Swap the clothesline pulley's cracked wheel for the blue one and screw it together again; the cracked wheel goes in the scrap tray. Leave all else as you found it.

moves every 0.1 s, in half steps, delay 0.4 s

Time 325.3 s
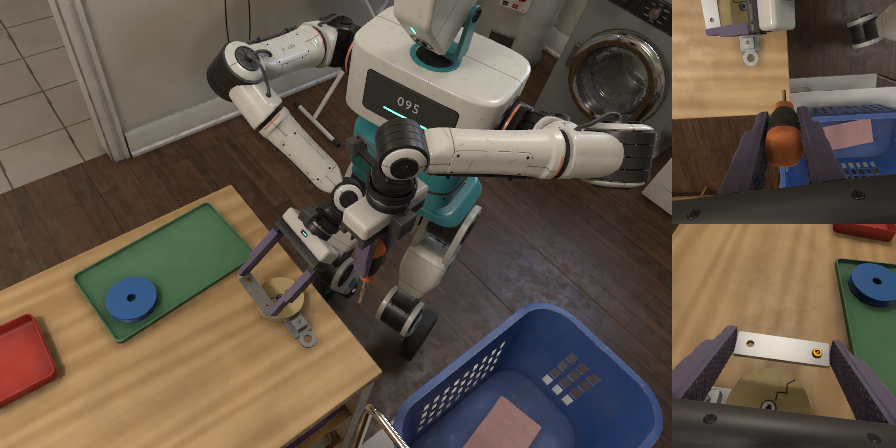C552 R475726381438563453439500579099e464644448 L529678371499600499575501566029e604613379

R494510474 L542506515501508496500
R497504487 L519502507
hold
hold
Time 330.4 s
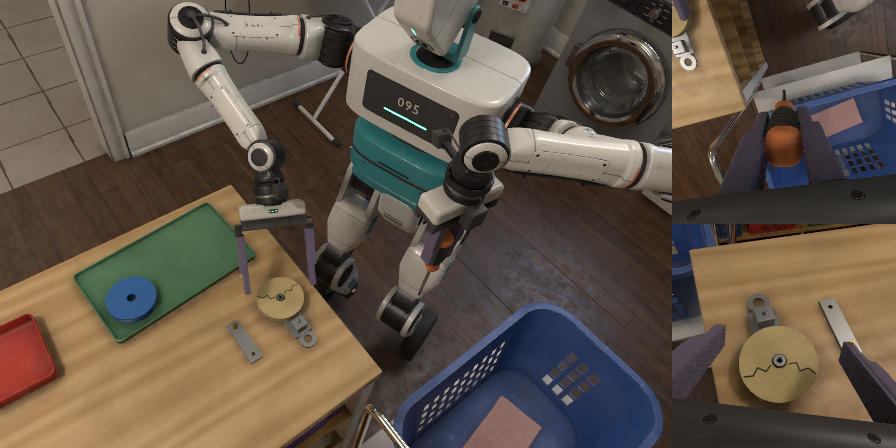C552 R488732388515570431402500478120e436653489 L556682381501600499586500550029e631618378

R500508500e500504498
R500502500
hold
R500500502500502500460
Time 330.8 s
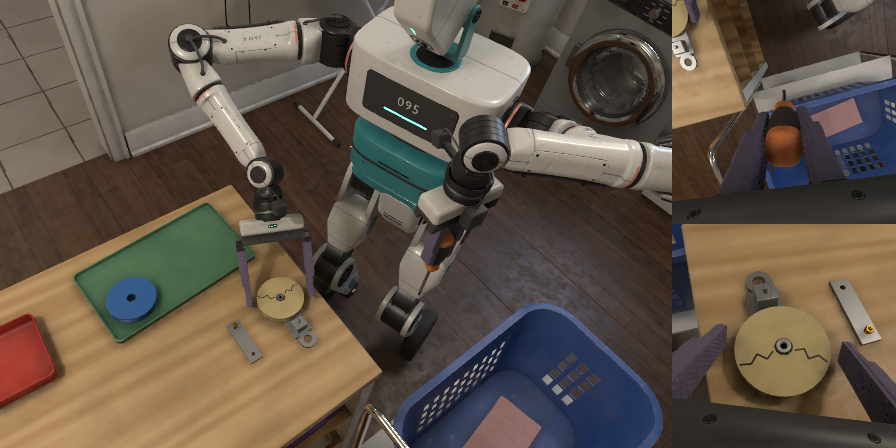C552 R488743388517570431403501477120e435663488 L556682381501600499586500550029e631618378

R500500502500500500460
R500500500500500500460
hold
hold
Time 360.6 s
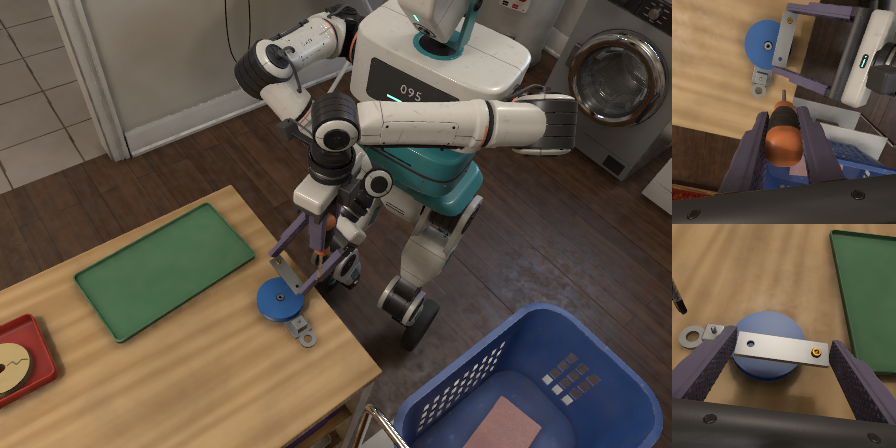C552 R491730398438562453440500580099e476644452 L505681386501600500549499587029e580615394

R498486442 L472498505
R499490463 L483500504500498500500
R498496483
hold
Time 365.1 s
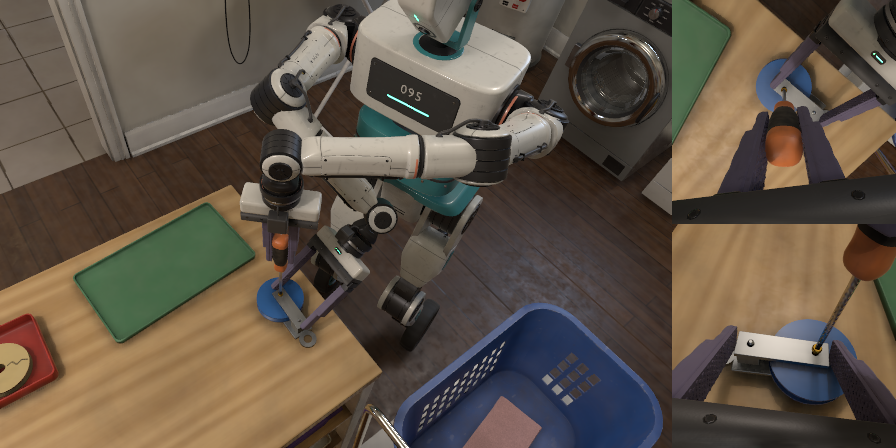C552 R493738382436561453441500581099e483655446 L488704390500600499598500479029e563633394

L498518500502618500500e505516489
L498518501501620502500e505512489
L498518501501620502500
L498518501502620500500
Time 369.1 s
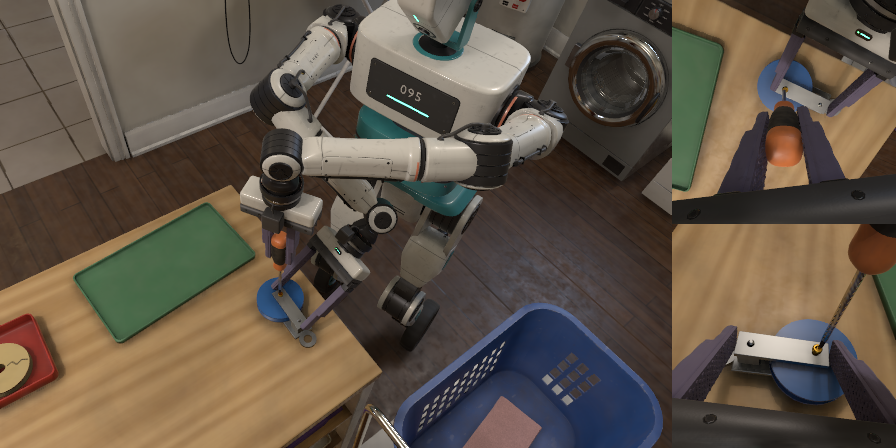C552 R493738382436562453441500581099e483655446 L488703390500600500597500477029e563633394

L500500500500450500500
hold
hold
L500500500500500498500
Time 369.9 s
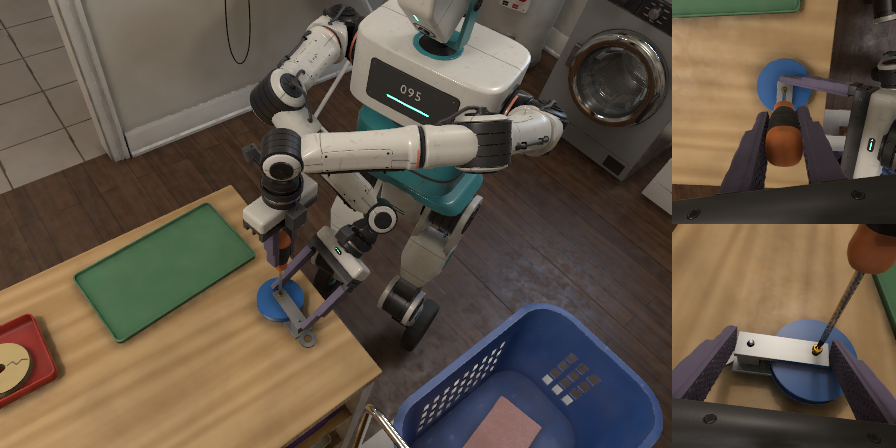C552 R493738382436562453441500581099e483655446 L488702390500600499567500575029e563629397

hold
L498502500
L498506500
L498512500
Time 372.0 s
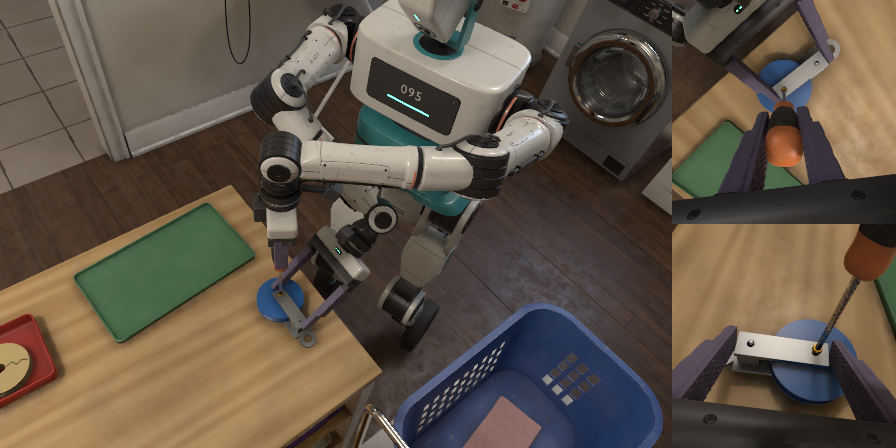C552 R493738382436561453441500581099e483655446 L488704390501600500500500400029e563638392

L498514501502620500500
L498514500504620501500
L498514500504618501500
L498514501502618500500e505508495
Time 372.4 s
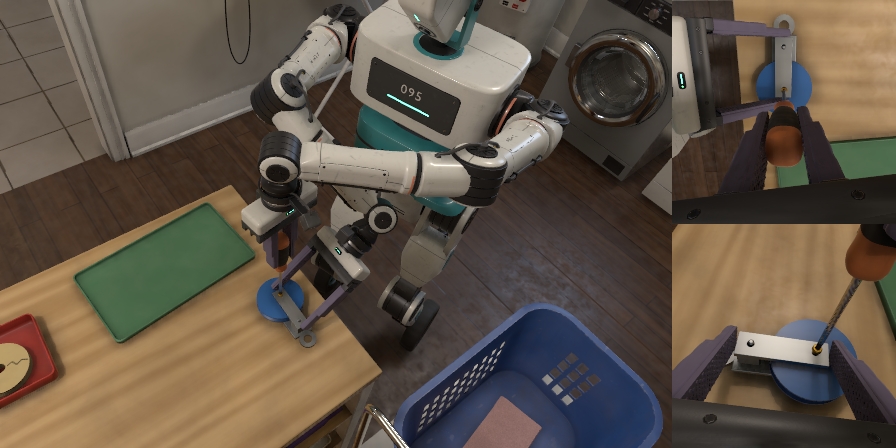C552 R493738382436561453441500581099e483655446 L488704390501600499422500437029e562641391

L498514501502612500500
L498514501502596500500
L498514501502558500500
L498514501502522500500
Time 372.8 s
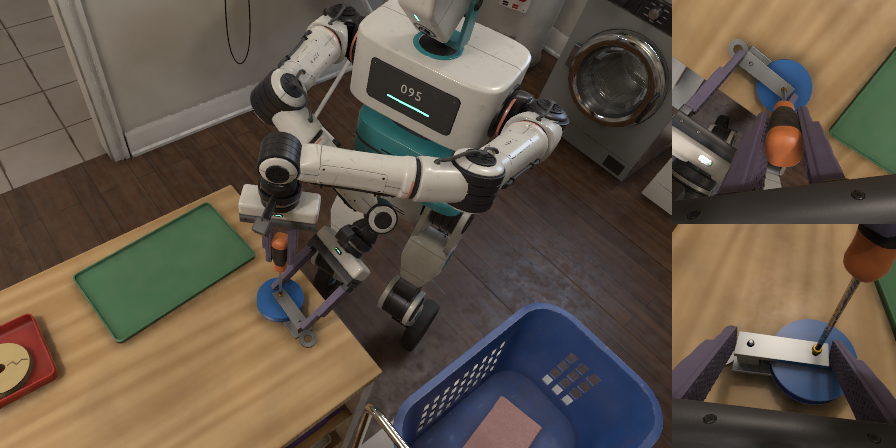C552 R493738382436561453441500581099e483655446 L488704390501600500402501521029e562643391

hold
hold
L500502502501490502500
L500492500501474502500
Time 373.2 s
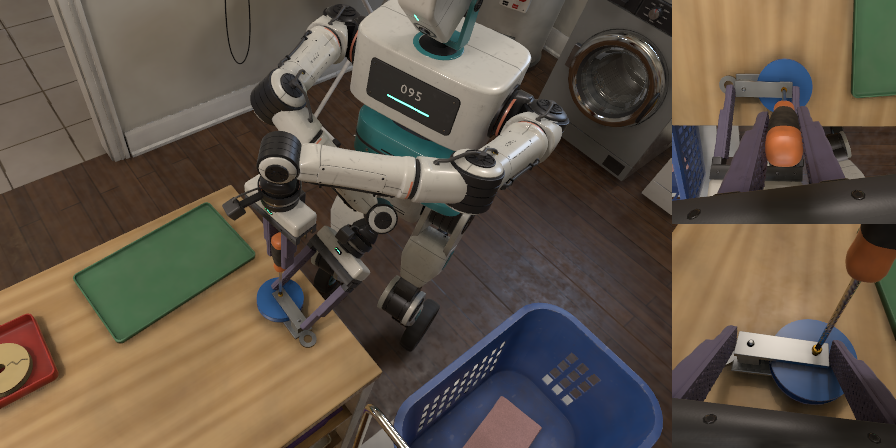C552 R493738382436561453441500581099e483655446 L488704390501600500429501571029e562644391

L498490500501450502500
L498492501502424500500
L500498500500402500500
L500500500500390500500
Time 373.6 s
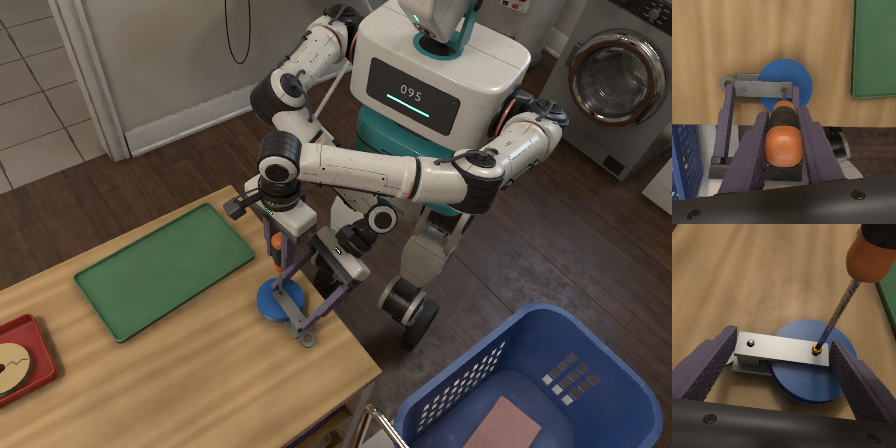C552 R493738382436562453441500581099e483655446 L488704390501600499426501567029e562644390

L500500500500386500500
L499500498500384500500
L498500500500382500500e503484505
L500500500500382500500
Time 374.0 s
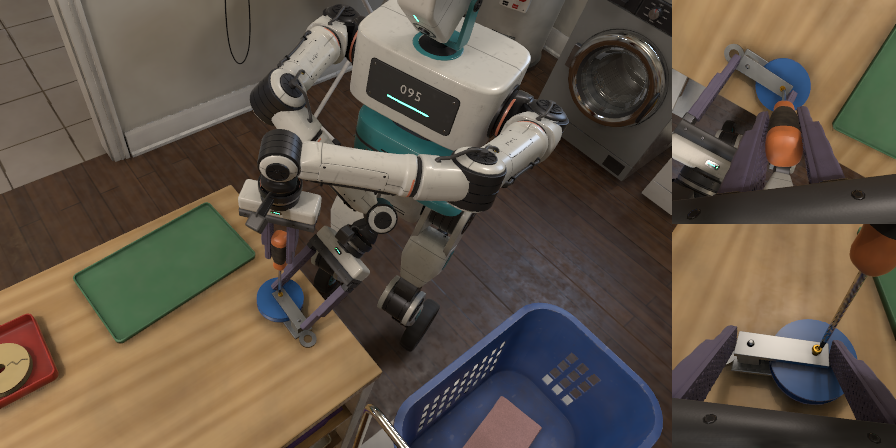C552 R493738382436562453441500581099e483655446 L488703390500600500401500511029e563642391

L500500500500382500500
L500500500500384500500
L500500500500384500500
L500500500500382500500
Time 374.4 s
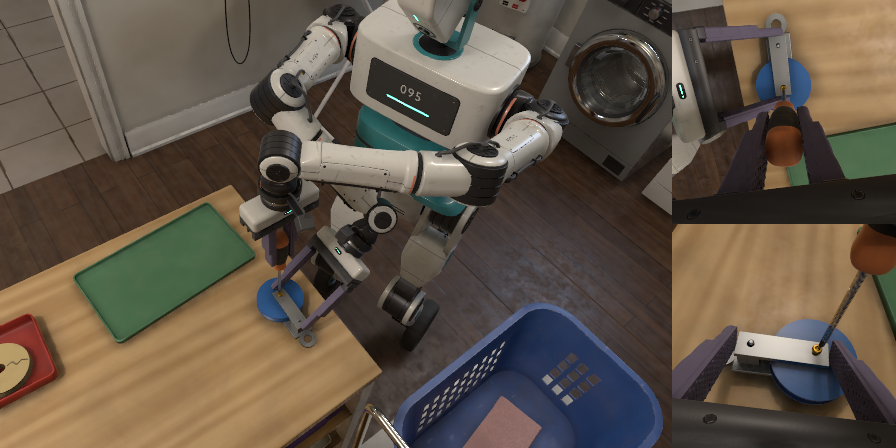C552 R493738382436562453441500581099e483655446 L488703390500600501429500429029e563640391

L500500500500382500500
L500500498498382500500
L500500500498382500500e499482510
L498498500500384500500
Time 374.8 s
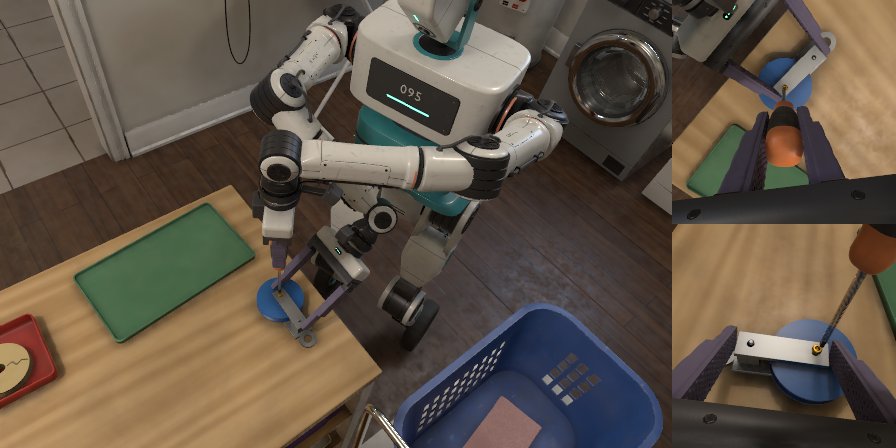C552 R493738382436562453441500581099e483655446 L488703390500600501510501401029e563638392

L500498498500384500500
L500500498500382500500
L500500500500382500500
L500500500500384500500
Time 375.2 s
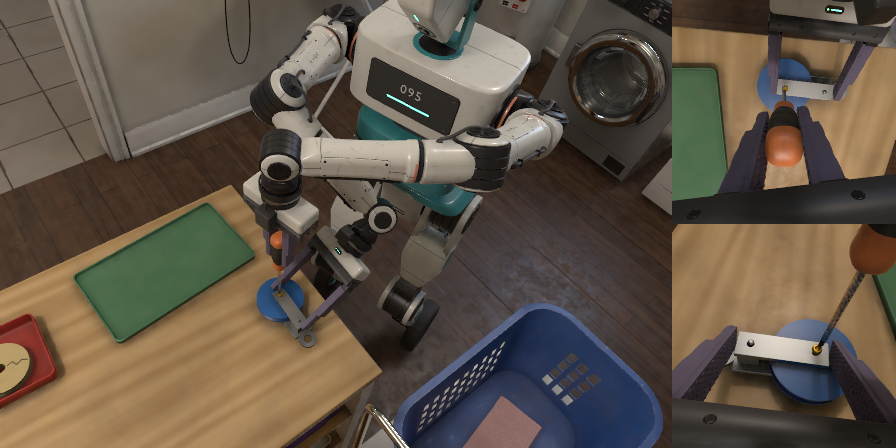C552 R493738382436562453441500581099e483655446 L488703390500600500584500446029e563635394

L500500500500396500500e498482514
L500502500500414500500
L500510500500450500500
L500520500500490500500
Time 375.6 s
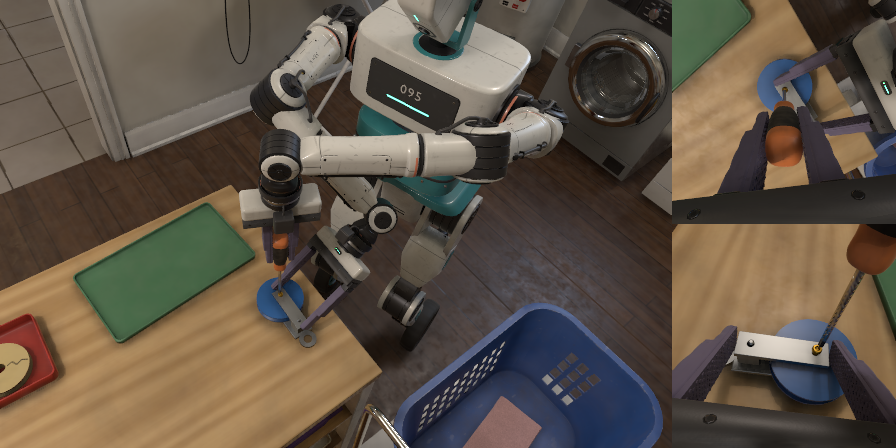C552 R493738382436562453441500581099e483655446 L488703390500600500595500532029e563632395

L500520500500540498500
L500520500500582498500
L500520498500606498500
L500520498500616500500
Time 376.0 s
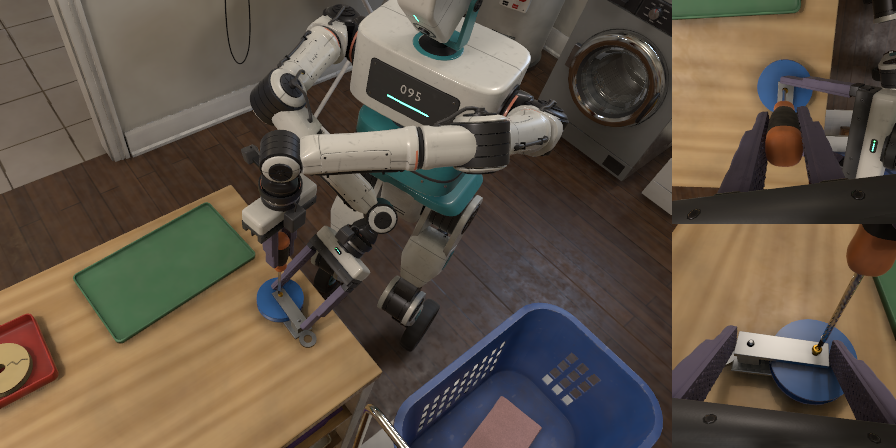C552 R493738382436562453441500581099e483655446 L488703390500600500567500574029e562629397

L500520498500618500500
L499520498500620500500
L499520496500620500500
L499520496500620502500
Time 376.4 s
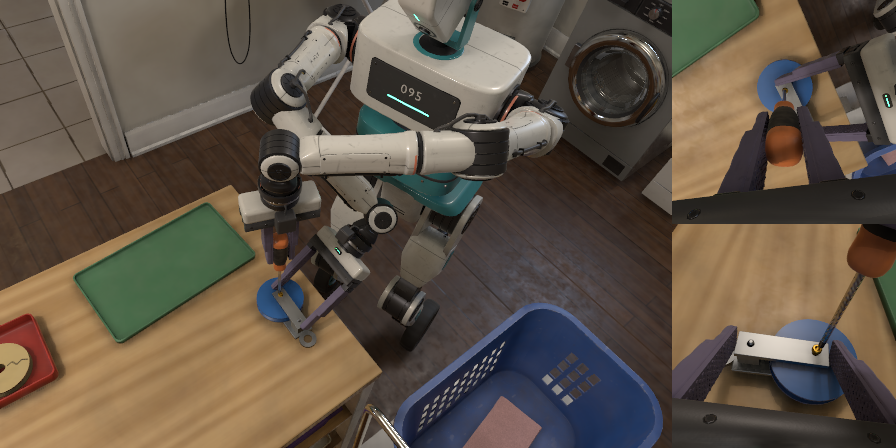C552 R493738382436561453441500581099e483655446 L488703390500600500598500522029e562632396

L499520498500622502500
L497520497500622502500
L497520497500620502500e502514490
L497520497501620502500e502514490
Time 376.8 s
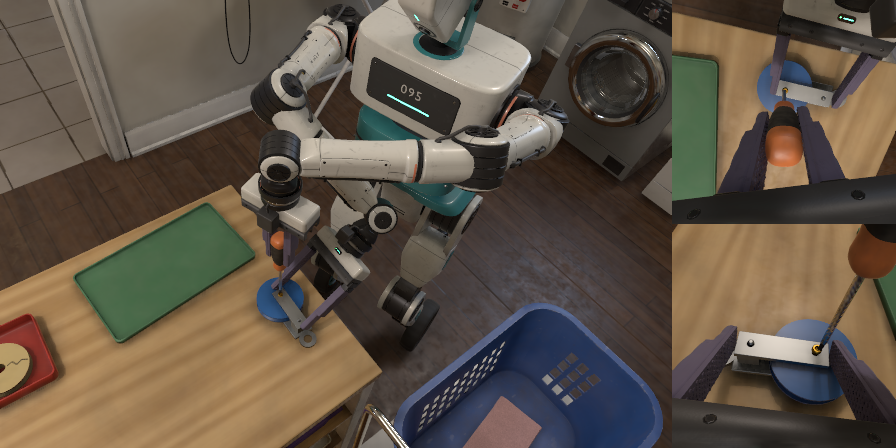C552 R493738382436561453441500581099e483655446 L488703390500600500578500438029e562635394

L496520499501620502500
L496520499501620502500
L496520499501620502500
L496520499502620500500
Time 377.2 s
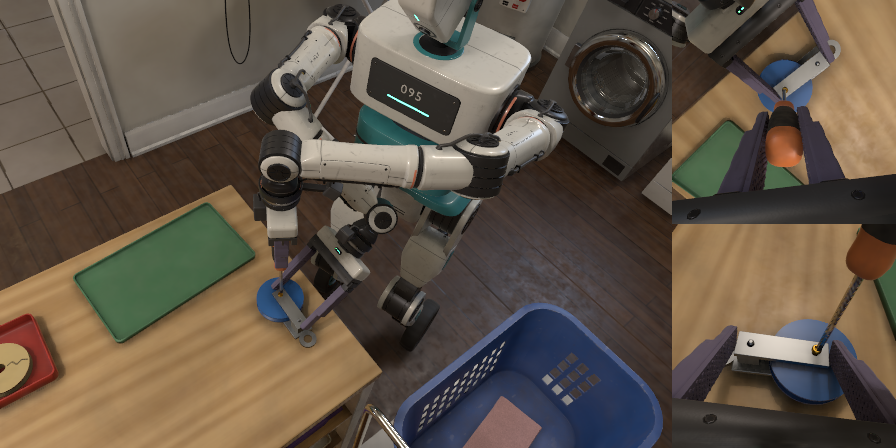C552 R493738382436561453441500581099e483655446 L488703390501600500500500400029e563638392

L496520499502622500500
L496520499501622502500
L498520500501620502500
L496520499501618502500
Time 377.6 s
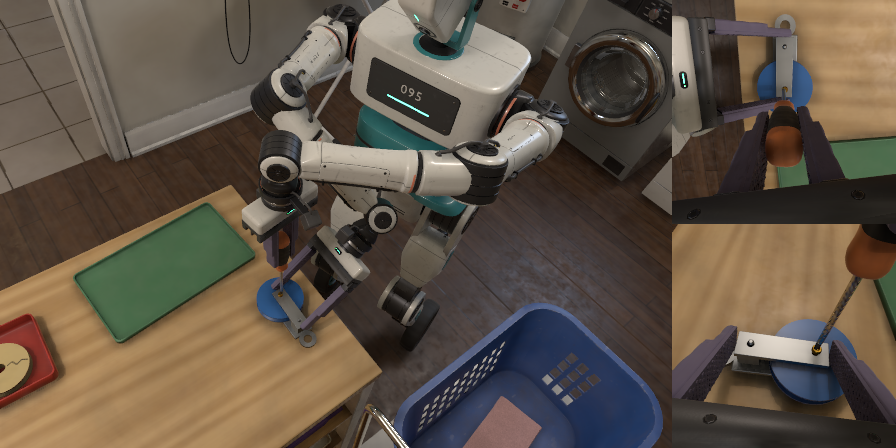C552 R493738382436561453441500581099e483655446 L488703390501600500422501437029e563640391

L496520499504612501500
L496520499504598501500
L498520501502560500500
L498520501501524502500
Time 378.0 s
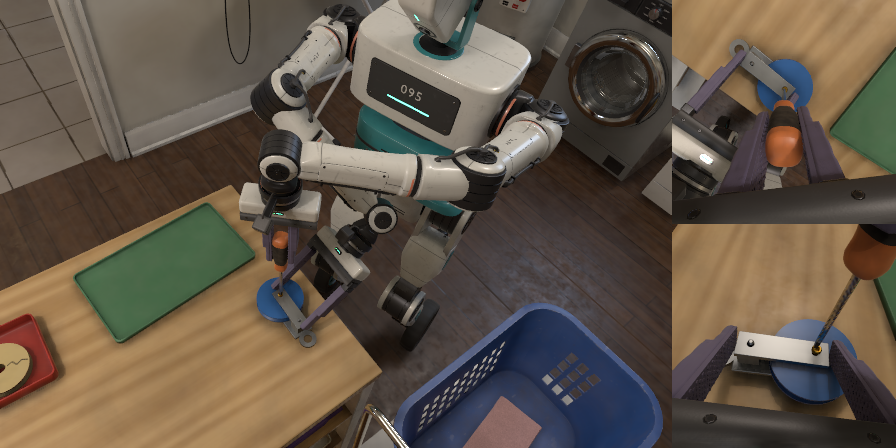C552 R493738382436561453441500581099e483655446 L488703390501600499402501521029e562643391

hold
hold
L496504501502490500500
L496492501502474500500
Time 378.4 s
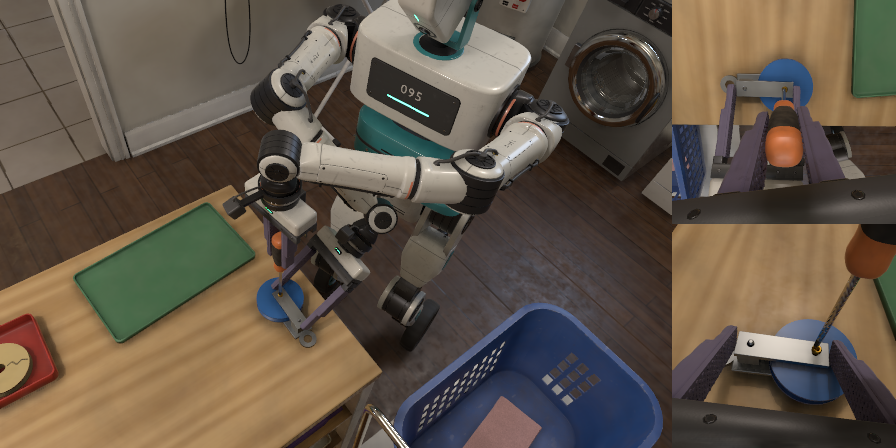C552 R493738382436561453441500581099e483655446 L488703390501600499429501570029e562644391

L498488500501450502500e504486501
L500492500501426502500e504484501
L500498500500404500500
L500500500500390500500
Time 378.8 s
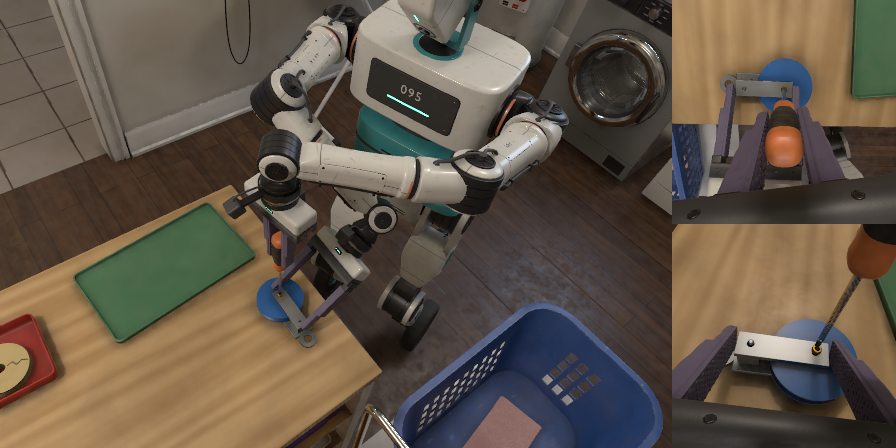C552 R493738382436562453441500581099e483655446 L488703390501600500426501567029e562644391

L500500500500384500500
L500500500500382500500
L500500500500382500500
L500500498500382502500
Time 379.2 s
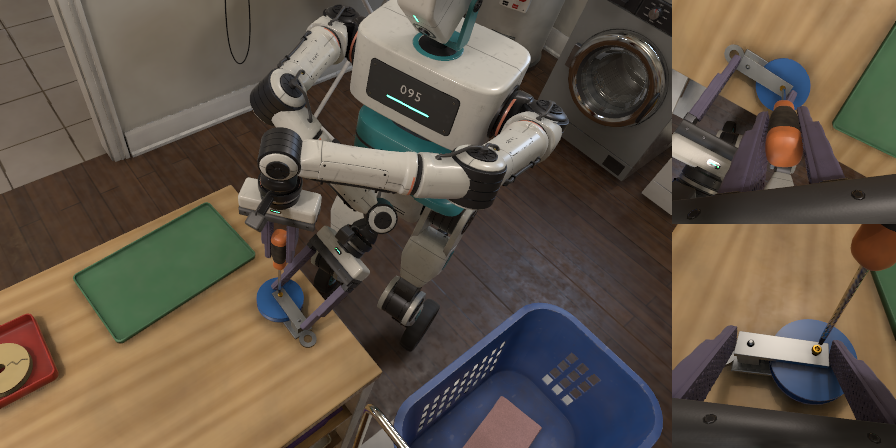C552 R493738382436562453441500581099e483655446 L488702390500600500401500511029e562641391

L500500498500384502500
L498500500500384500500
L498500500500382500500e498484508
L500500500500382500500
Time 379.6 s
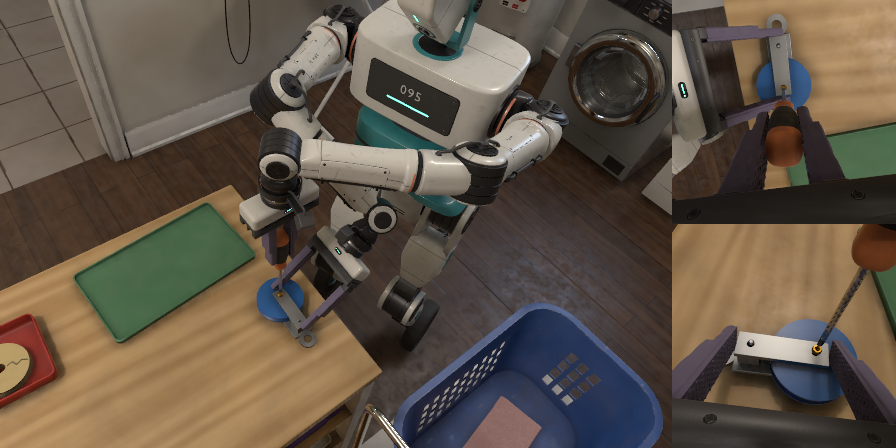C552 R493738382436562453441500581099e483655446 L488702390500600500429500430029e563640392

L500500500500382500500
L500500500500382500500
L500500498500382500500
L500500500500384500500
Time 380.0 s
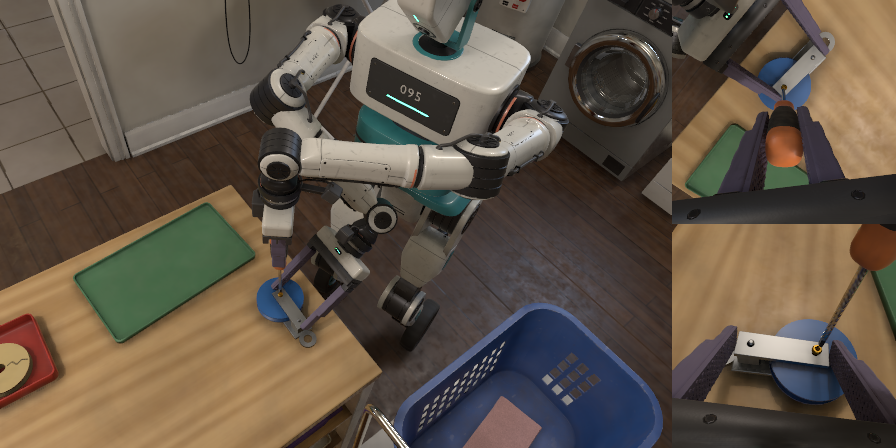C552 R493738382436562453441500581099e483655446 L488702390500600500510500401029e563637392

L500500500500384500500e499480512
L500498500500382500500
L500500498498382500500
L500500498498384500500
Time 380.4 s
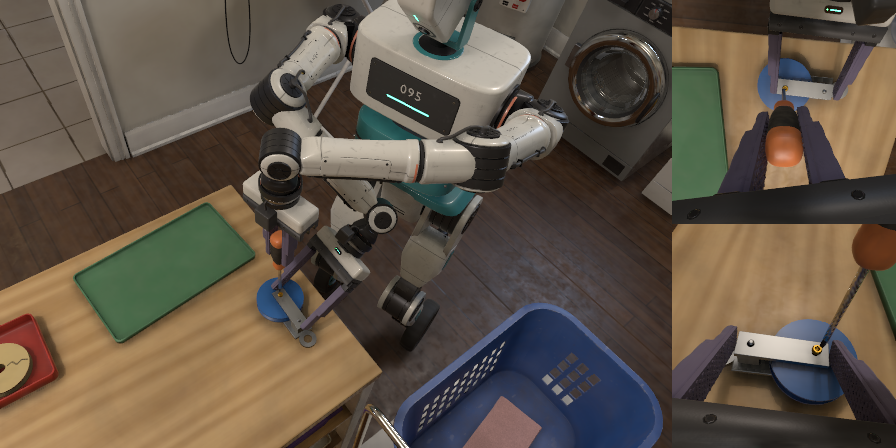C552 R493738382436562453441500581099e483655446 L488702390500600500584500446029e563635394

L500500500500396500500
L500500500500414500500
L500500500500450500500
hold
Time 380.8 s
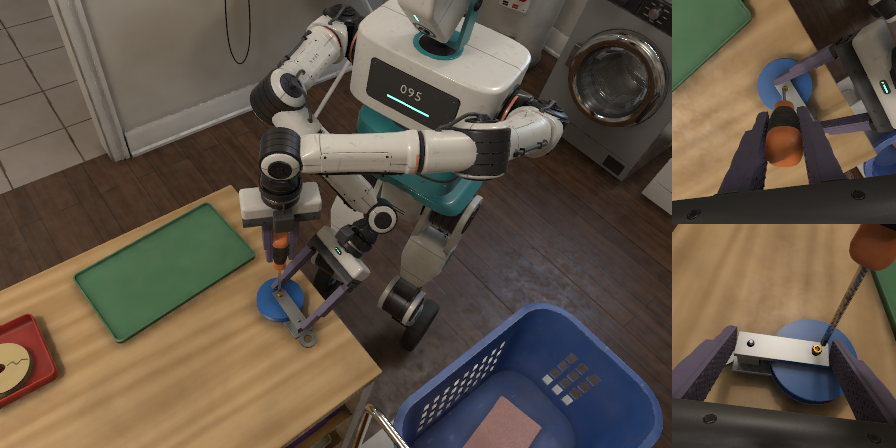C552 R493738382436562453441500581099e483655446 L488702390500600499595500532029e563631396

hold
L500500500500500500500
hold
hold
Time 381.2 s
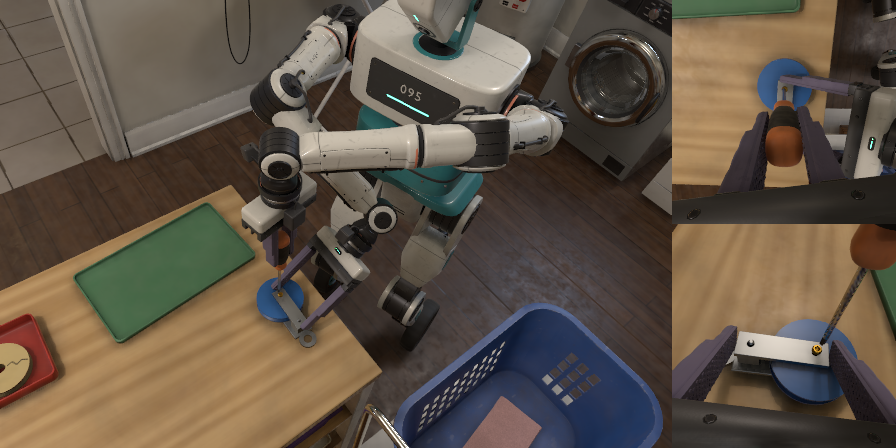C552 R493738382436562453441500581099e483655446 L488702390500600499567500575029e562629398

L500504500
L502510500499500498500
L502516499
L500518500500506500500
L500514500500542500500
L498512500500580500500
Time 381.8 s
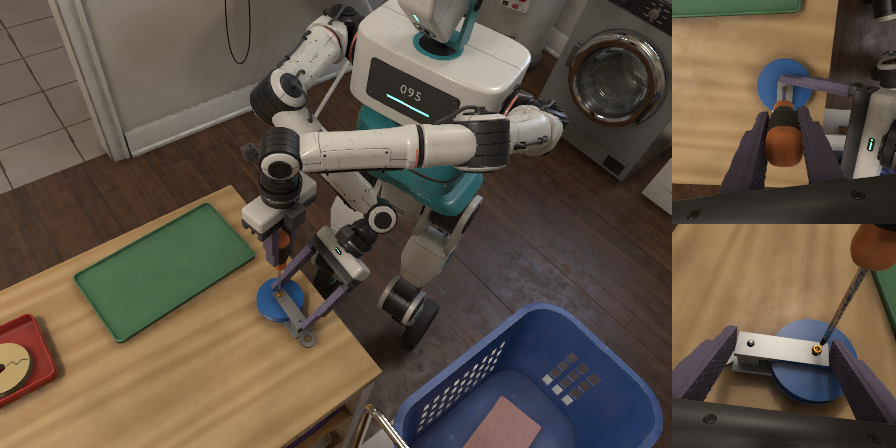C552 R493738382436562453441500581099e483655446 L488702390500600499566500575029e562629398

L498512500502604500500
L499512498502614500500
L498512500500618500500
L498512500500620500500
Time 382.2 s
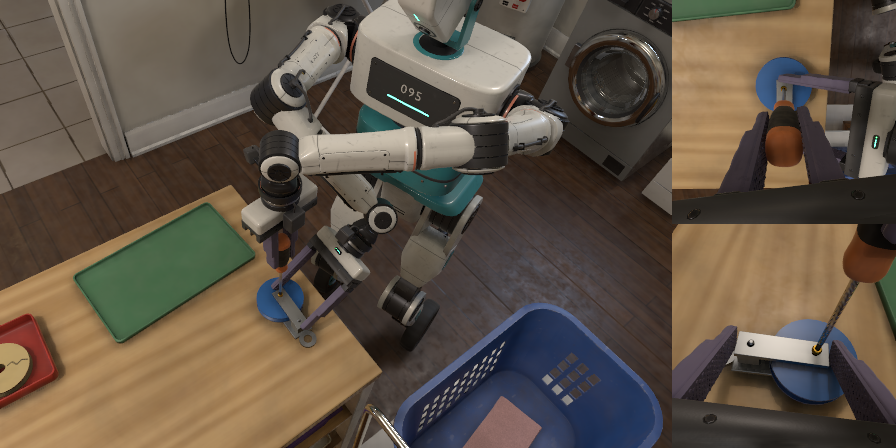C552 R493738382436561453441500581099e483655446 L488704390501600498576500565029e562630397

L498512500502620500500
L498512500502618500500e505514487
L498512500502618500500e505514489
L498512501502620500500e505518489
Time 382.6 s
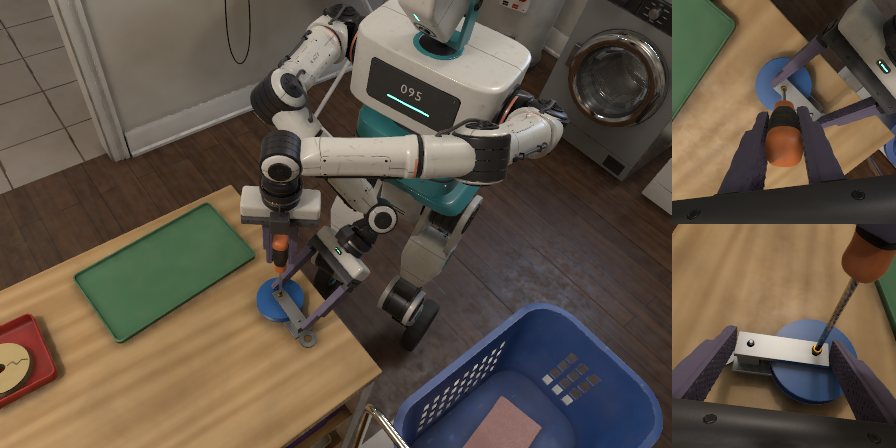C552 R493738382436561453441500581099e483655446 L488704390500600498599500489029e563633395

L498512501502620500500e503520488
L498512501502620500500e503520488
L498512501502618500500e502520490
L498512500502618500500e502518492
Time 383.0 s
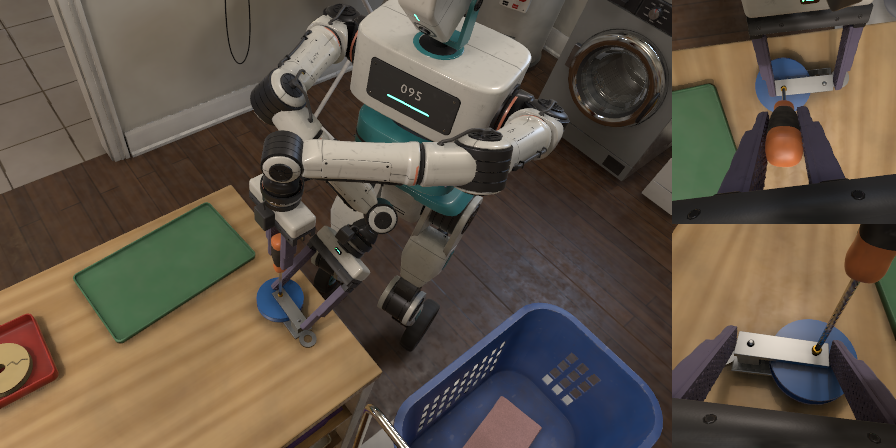C552 R493738382436561453441500581099e483655446 L488704390499600499553499415029e564636392

L498512500504620501500
L498512501502620500500
L498512501502618500500
L498512501502618500500
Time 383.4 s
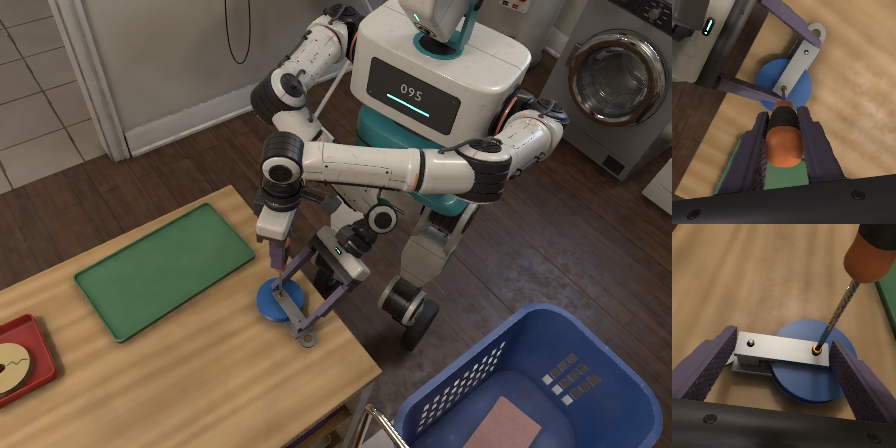C552 R493738382436561453441500581099e483655446 L488704390499600499467499406029e564639391

L500512500504620501500
L500512500504618501500
L500512502502610500500
L498514501502598500500
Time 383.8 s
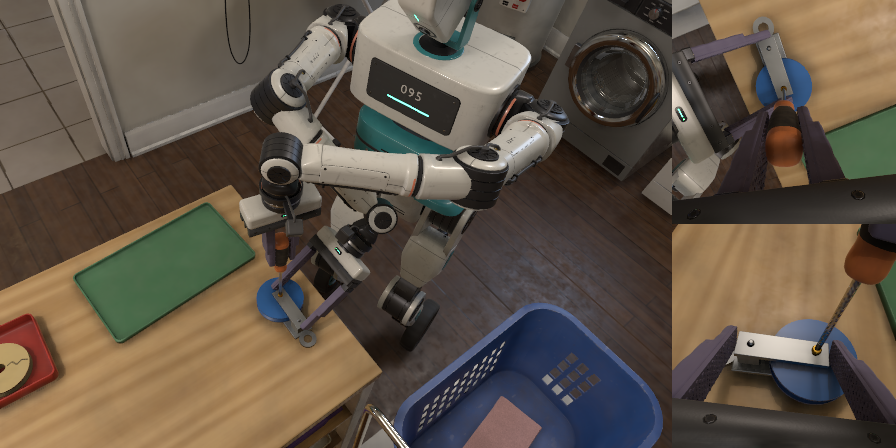C552 R493738382436561453441500581099e483655446 L488704390500600500406500467029e563642391

L498514501502560500500
L498512501502522500500
hold
hold
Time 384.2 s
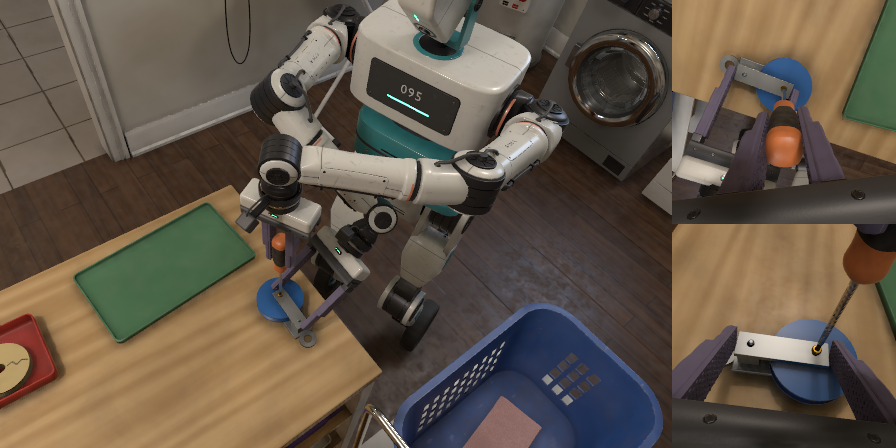C552 R493738382436561453441500581099e483655446 L488704390501600501414500550029e562644390

L500502502502488500500
L500492502502474500500
L498488501502450500500
L498492501502424500500
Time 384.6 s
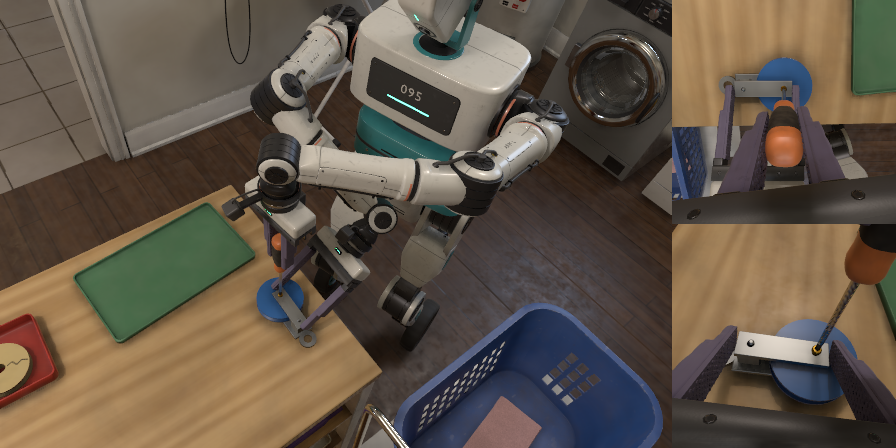C552 R493738382436561453441500581099e483655446 L488704390501600500430501571029e562645390

L500498500500404500500e508486500
L500500498500390500500
L500500500500384500500
L498500500500382500500
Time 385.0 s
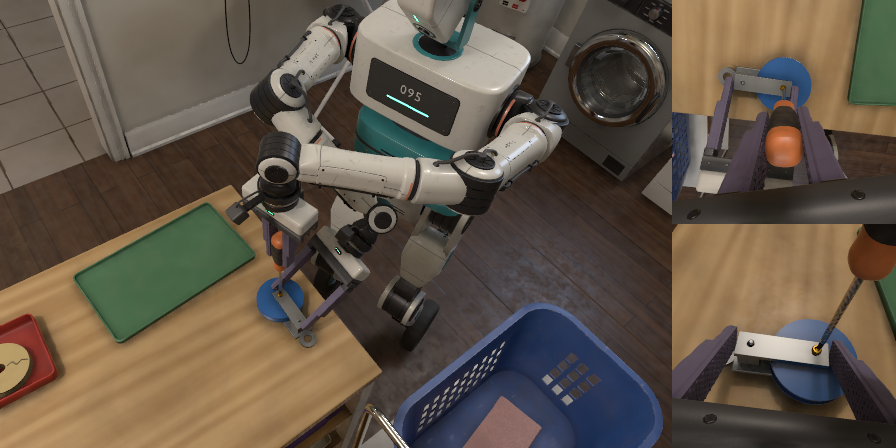C552 R493738382436562453441500581099e483655446 L488703390501600501416500555029e562644391

L498500500500382500500
L500500498500384502500
L500500498500384502500
L500498498500382500500e500482506
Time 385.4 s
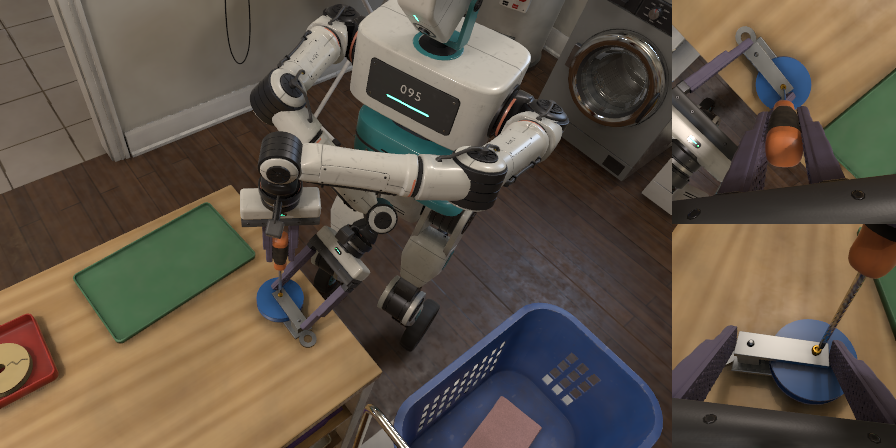C552 R493738382436562453441500581099e483655446 L488703390500600502402500478029e563641391

L498500500500382500500
L498500500500382500500
L500500500500382500500
L500500498500382500500
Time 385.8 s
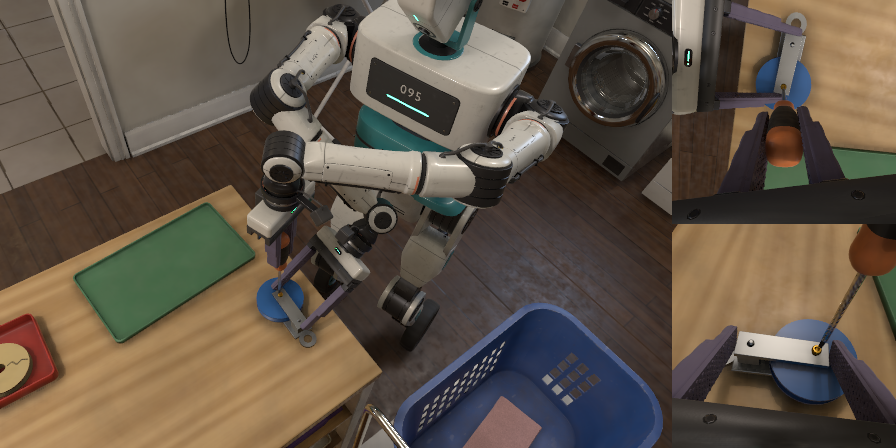C552 R493738382436562453441500581099e483655446 L488703390498600501456500410029e564639390

L502500499500384500500
L500500500500384500500e497482514
L500500500500382500500
L500498500500382500500
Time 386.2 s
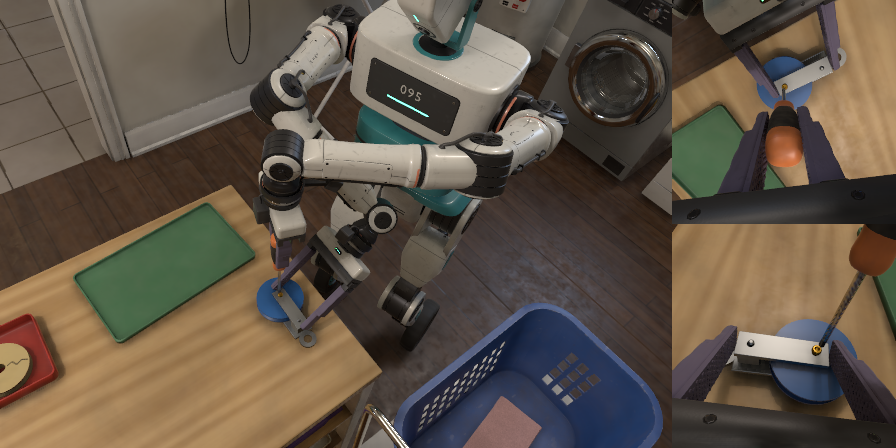C552 R493738382436562453441500581099e483655446 L488703390498600499543500410029e564636392

L500500500500382500500
L500500500500386500500
L502500500500396500500
L500498498500414500500
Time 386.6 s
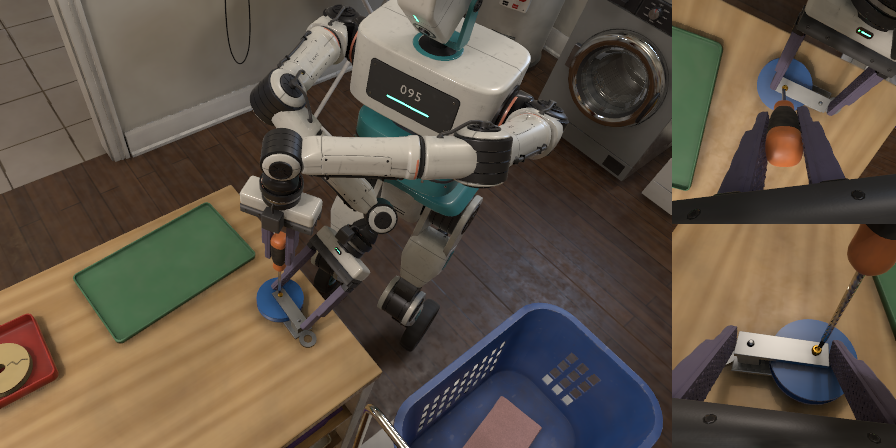C552 R493738382436562453441500581099e483655446 L488703390500600499597500477029e563633395

L500500500500450500500
L500500500
L500500500500498500500
hold
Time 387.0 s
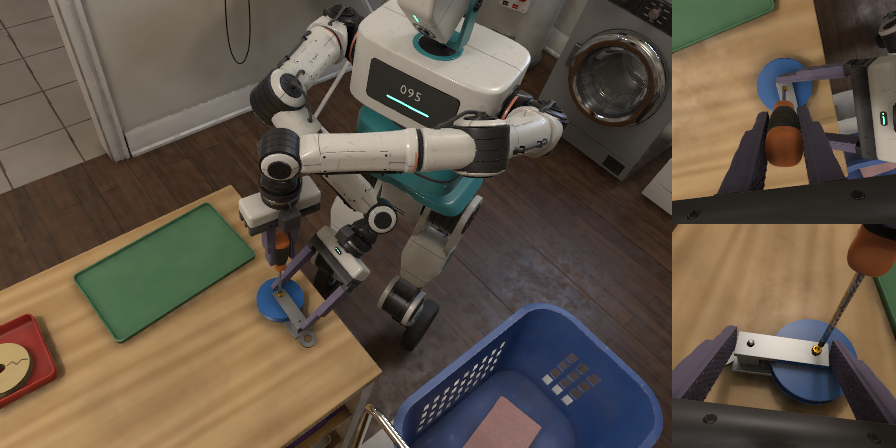C552 R493738382436562453441500581099e483655446 L488703390501600499581500558029e562630397

hold
L500504500
L500508500
L502514499
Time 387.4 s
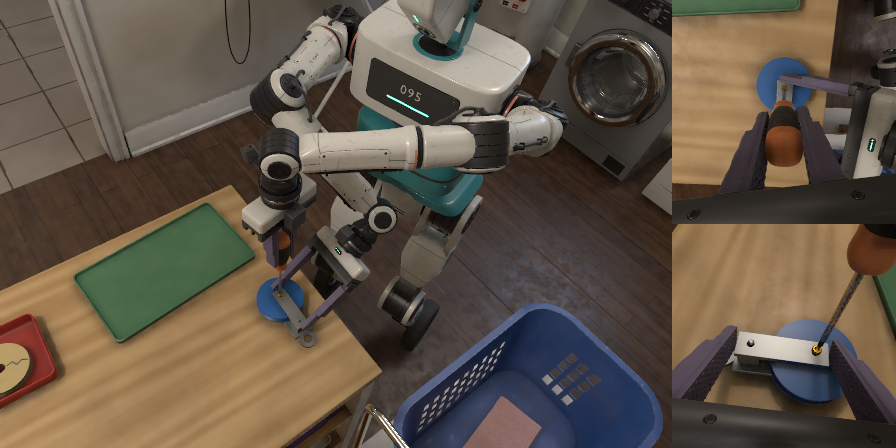C552 R493738382436562453441500581099e483655446 L488703390501600499566500575029e562630398

L500516498500506500500
L498512500500540500500
L498514500500580500500
L498514500502604500500
